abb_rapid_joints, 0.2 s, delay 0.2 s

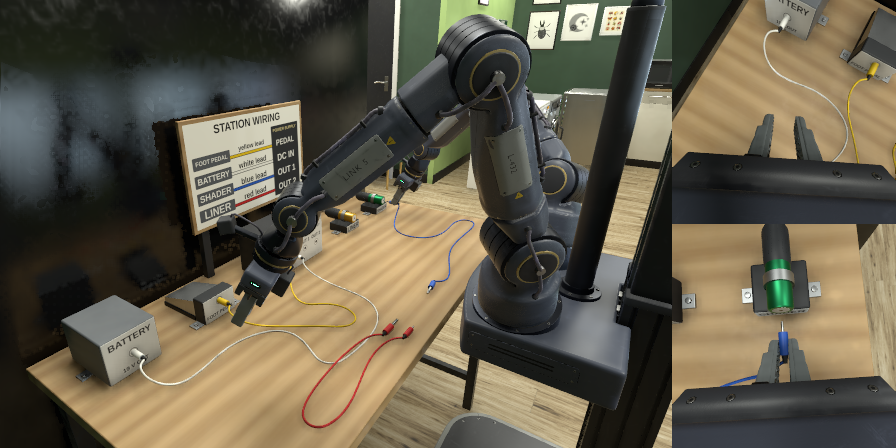R joints 17 41 -7 89 -6 18 -22, 593 -381 875, 46 1 -89, 1 -100 0, 10. L joints 40 12 2 107 -18 21 -4, 427 510 976, 44 20 -88, 42 -91 0, 24. Torso joints 529. Base. Camera -54 914 1398, 53 -75 -39, -82 -57 -1
T_ROB_R: MoveAbsJ [17.1,41.2,-7.1,88.5,-5.5,17.9,-21.9], vmax, fine, tool0;
T_ROB_R: g_MoveTo 10.3;
T_ROB_L: MoveAbsJ [40.3,12.4,1.6,107.1,-18.2,21.0,-4.2], vmax, fine, tool0;
T_ROB_L: g_MoveTo 24.3;
Set_torso [529.4];
Set_base [0.0,0.0,0.0];

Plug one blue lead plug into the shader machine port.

T_ROB_R: MoveAbsJ [16.3,43.5,-7.3,84.2,-5.4,20.2,-21.2], vmax, fine, tool0;
T_ROB_R: g_MoveTo 0.0;
Set_base [0.1,0.0,0.0];
